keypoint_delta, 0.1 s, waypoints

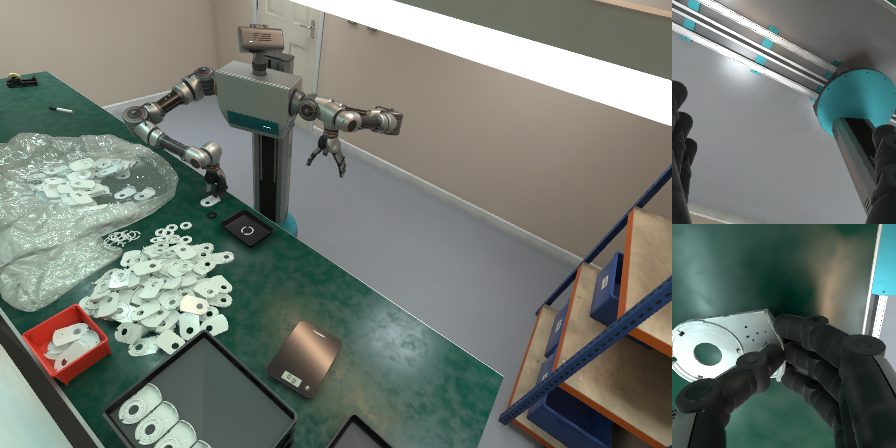R -421 1063 1312, 2 100 3, 59 -4 81, 0, tips 0 -8 144, 23 2 145, 0 7 147, -23 3 146. L 69 794 1239, 0 100 0, -97 0 25, 126, tips 0 76 145, 23 -74 147, 0 -74 147, -23 -74 147. Base. Camera 1833, 9 66 74, 99 -14 0

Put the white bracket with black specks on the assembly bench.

R500498500497500496502499504t500496500i500504500m500504500r500503500 L500500500 B500500500
